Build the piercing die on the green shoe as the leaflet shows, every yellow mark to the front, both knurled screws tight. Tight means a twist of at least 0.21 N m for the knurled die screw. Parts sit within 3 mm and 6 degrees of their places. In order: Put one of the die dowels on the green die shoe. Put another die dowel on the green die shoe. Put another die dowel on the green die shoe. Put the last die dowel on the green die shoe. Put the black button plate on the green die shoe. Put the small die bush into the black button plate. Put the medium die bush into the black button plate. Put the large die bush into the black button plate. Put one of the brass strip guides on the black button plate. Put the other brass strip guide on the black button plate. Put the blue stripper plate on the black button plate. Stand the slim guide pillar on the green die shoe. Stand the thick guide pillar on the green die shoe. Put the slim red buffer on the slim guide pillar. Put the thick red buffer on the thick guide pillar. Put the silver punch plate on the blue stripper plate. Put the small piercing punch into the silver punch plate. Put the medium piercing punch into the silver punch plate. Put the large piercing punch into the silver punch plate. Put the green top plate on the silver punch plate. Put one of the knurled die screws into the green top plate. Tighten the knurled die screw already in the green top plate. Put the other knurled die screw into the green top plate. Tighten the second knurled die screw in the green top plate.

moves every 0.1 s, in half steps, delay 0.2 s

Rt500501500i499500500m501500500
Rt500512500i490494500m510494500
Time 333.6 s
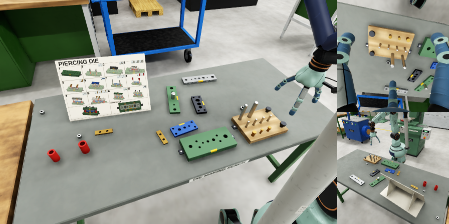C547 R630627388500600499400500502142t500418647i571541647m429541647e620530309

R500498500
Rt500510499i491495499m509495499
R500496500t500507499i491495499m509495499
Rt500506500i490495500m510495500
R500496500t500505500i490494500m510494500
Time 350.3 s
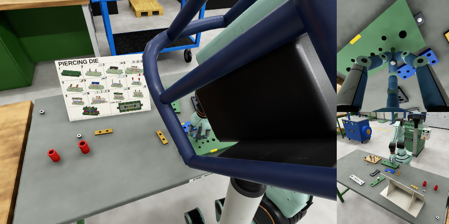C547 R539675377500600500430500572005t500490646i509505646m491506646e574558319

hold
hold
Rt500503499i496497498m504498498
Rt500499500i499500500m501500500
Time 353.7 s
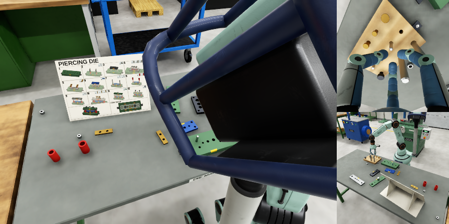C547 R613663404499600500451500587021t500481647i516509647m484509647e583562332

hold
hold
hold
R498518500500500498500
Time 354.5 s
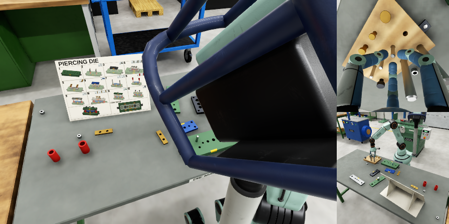C547 R614673404500600500451501587020t500482647i516509647m484509647e584564336

Rt500499501i501501501m499500501
Rt500500501i501500501m500500501
Rt500504500i498499501m503499501
Rt500505500m504498500
Rt500506500i496497500m505497500
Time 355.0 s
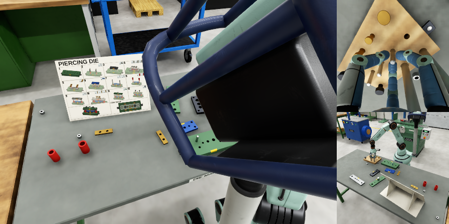C547 R614677404500600500451500587015t500484647i513508646m487507646e585565339

Rt500505500i496497500m505497500
Rt500501499i499499499m501499499
Rt500504497i495497496m505497496
Rt500507496i491495494m509495494
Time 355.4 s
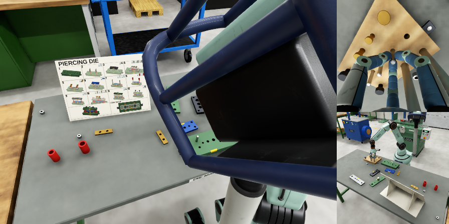C547 R614677404500600500451500587007t500489647i511506647m490506648e585565339

hold
Rt500506497i492496496
hold
hold
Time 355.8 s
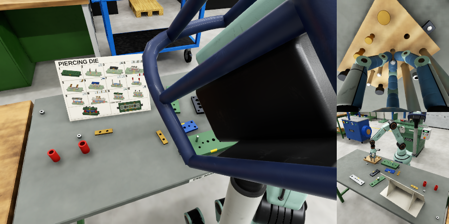C547 R614677404500600500451500587005t500490646i510506646m491505646e585565339

R500488500
R500476500
R500470498
R500466498
R493452497
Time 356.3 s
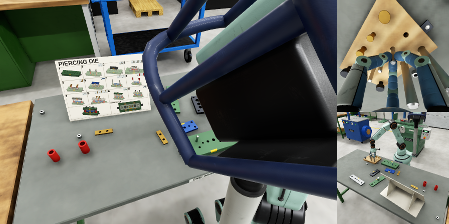C547 R614674404500600500451500587005t500490646i510506646m491505646e585564337

R483440493
R458446480500502500500
R436460468500504500500
R416480459500504500500
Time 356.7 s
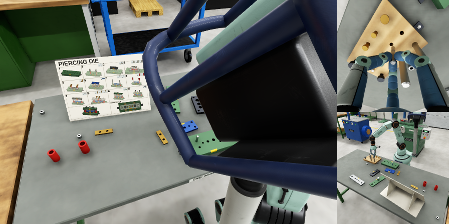C547 R611663403501600500451500587005t500490646i510506646m491505646e583562332

R406494455500504502500
R399502450498506502500
R394502448498506502500
R392502449500506502500
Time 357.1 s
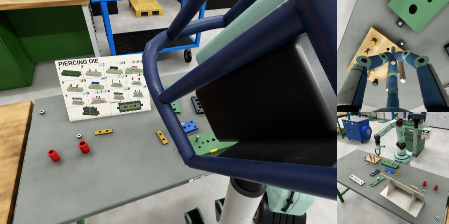C547 R593659394501600501454500589005t500490646i510506646m491505646e577558319

R394504448498506502500
R392504447498506502500
R392504447
R397502450499504504500
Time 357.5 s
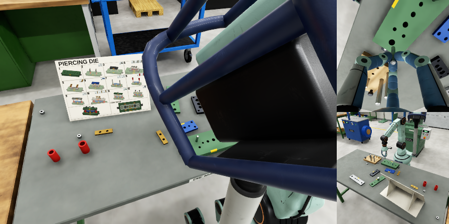C547 R570660382502600500459500591005t500490646i510506646m491505646e577556307

R404504455499506504500
R421516462
R441530471498502502500
R465540483498502502500
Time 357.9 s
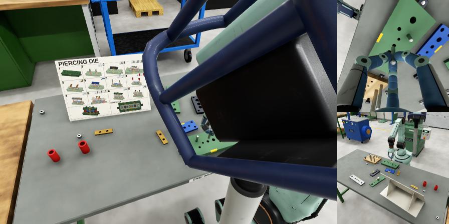C547 R548661372501600501462500592005t500490646i510506646m491505646e581555304

R485540494
R496526499
hold
hold
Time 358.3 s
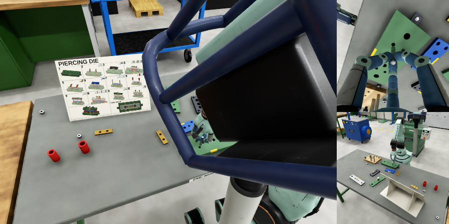C547 R542668369501600500463500593005t500490646i510506646m491505646e580556308

hold
R502510500
R502518500
R500520500
R500516500
